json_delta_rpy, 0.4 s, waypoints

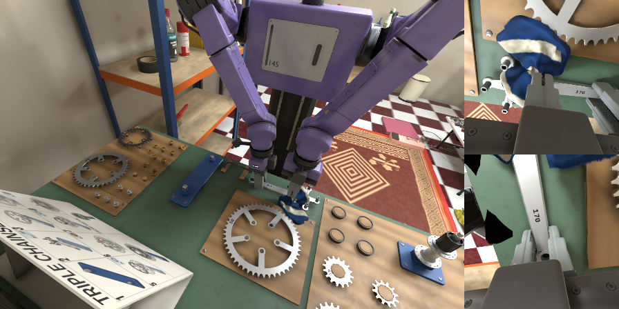R 342 11 10, 0 15 -99, 100 4 0, 21. L 368 118 52, 1 0 -100, 1 -100 0, 3. Base. Camera 840 99 546, -70 -28 -65, -43 90 8

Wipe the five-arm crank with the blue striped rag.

{"right": {"position": {"x": 0.4, "y": 0.1, "z": 0.1}, "rotation": {"roll": -0.1, "pitch": -0.1, "yaw": -0.1}, "grip": 0.00}, "left": {"position": {"x": -6.2, "y": 0.6, "z": -7.7}, "rotation": {"roll": 0.0, "pitch": 0.1, "yaw": 0.0}, "grip": 0.05}}
